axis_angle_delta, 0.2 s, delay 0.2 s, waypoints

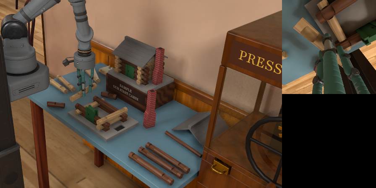R 387 -2 106, 0 1 -100, 19 -98 -1, 39. Base. Camera -585 -1221 997, 65 57 -50, 69 -73 7

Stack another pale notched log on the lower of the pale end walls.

position: 0.4 -4.3 -1.2; rotation: -0.03 -0.01 -1.00 11.6; gripper: 2.9
base: 0.0 0.0 0.0
